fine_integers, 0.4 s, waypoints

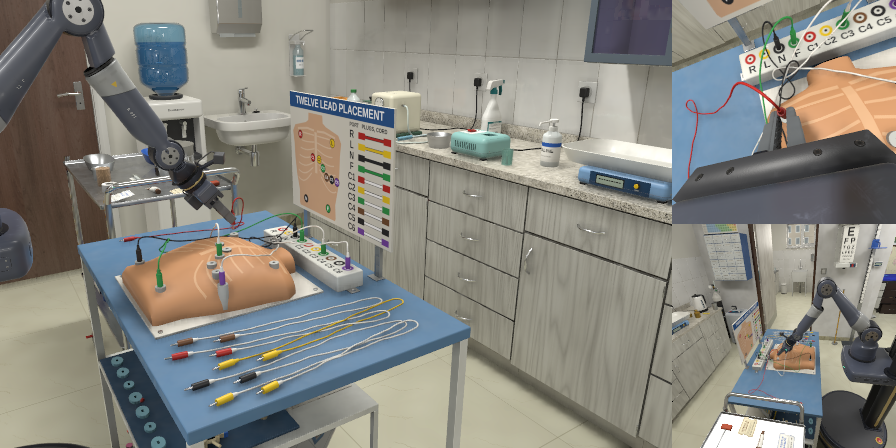R 614 -22 122, 62 -3 -79, -4 -100 0, 10. Base. Camera 103 -1300 563, 51 79 -32, 84 -55 -1
61444,-2188,12226,29555,-611,10188,1031,0,0,0

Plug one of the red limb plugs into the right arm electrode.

61499,-1949,11801,29568,-611,10174,0,1,5,0
